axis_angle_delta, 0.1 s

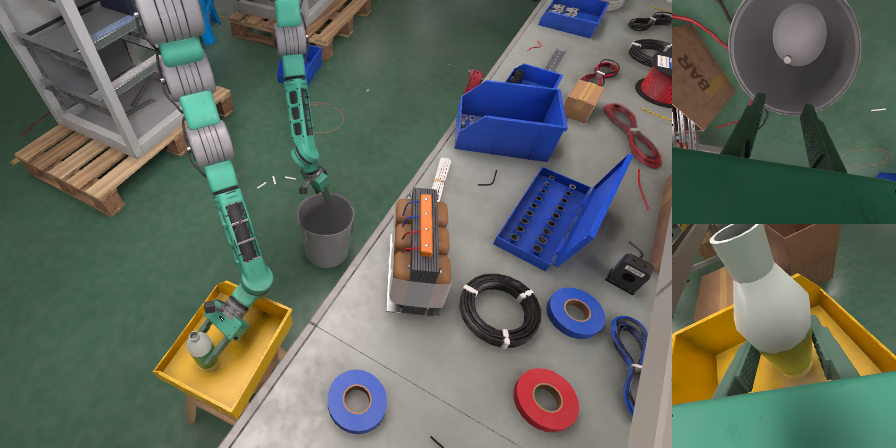R 177 -654 534, -26 -87 -42, -96 29 0, 58. L 155 124 379, 18 17 -97, -92 37 -10, 46. Camera 693 -907 1643, -27 57 -78, 91 42 0

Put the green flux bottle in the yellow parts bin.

right position: 0.0 0.0 -0.6; gripper: 4.5
left position: 0.0 0.0 0.0
